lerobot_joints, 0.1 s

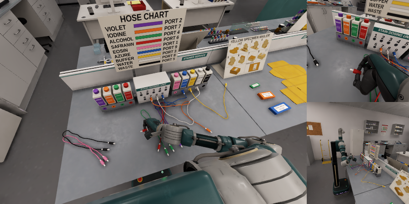R joints 2 50 -52 132 3 -52 79, 340 -30 892, -1 46 -89, 100 3 1, 1, tips 17 36 106, 19 59 107, 6 45 62, -10 43 56, -22 42 51. Torso joints 803. Base. Head -15 56. Camera 120 -23 1512, 54 -14 -83, -26 -97 0
{"j1.pos": 2.3, "j2.pos": 49.9, "j3.pos": -52.0, "j4.pos": 132.2, "j5.pos": 3.5, "j6.pos": -52.0, "j7.pos": 79.4, "grip.pos": 1, "thumb_x.pos": 17.3, "thumb_y.pos": 35.8, "thumb_z.pos": 105.8, "index_x.pos": 18.7, "index_y.pos": 59.0, "index_z.pos": 107.4, "middle_x.pos": 6.4, "middle_y.pos": 45.1, "middle_z.pos": 62.5, "ring_x.pos": -9.9, "ring_y.pos": 42.9, "ring_z.pos": 55.6, "little_x.pos": -22.1, "little_y.pos": 42.3, "little_z.pos": 50.8, "t1.pos": 803.2, "forward.pos": 0.0, "left.pos": 0.0, "turn_left.pos": 0.0, "pan.pos": -15.0, "tilt.pos": 56.1}

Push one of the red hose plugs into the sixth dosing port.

{"j1.pos": -3.6, "j2.pos": 42.2, "j3.pos": -47.2, "j4.pos": 132.3, "j5.pos": -8.8, "j6.pos": -62.1, "j7.pos": 88.6, "grip.pos": 0, "thumb_x.pos": 19.3, "thumb_y.pos": 49.8, "thumb_z.pos": 98.8, "index_x.pos": 20.7, "index_y.pos": 46.0, "index_z.pos": 100.4, "middle_x.pos": 6.4, "middle_y.pos": 45.1, "middle_z.pos": 62.2, "ring_x.pos": -10.0, "ring_y.pos": 43.1, "ring_z.pos": 55.3, "little_x.pos": -21.7, "little_y.pos": 42.4, "little_z.pos": 50.9, "t1.pos": 803.2, "forward.pos": 0.2, "left.pos": 0.1, "turn_left.pos": 0.0, "pan.pos": -15.0, "tilt.pos": 56.1}
